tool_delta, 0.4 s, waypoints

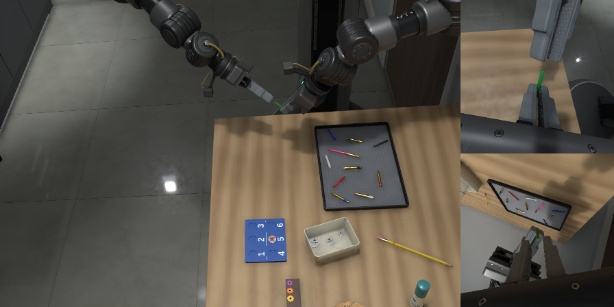R 2 938 1000, 76 58 -30, -8 55 83, 19. L 51 965 980, -55 80 22, 37 0 93, 5. Camera 1106, -8 75 65, 99 10 0

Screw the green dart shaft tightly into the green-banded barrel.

R500500505500499463500 L504500500500500500495
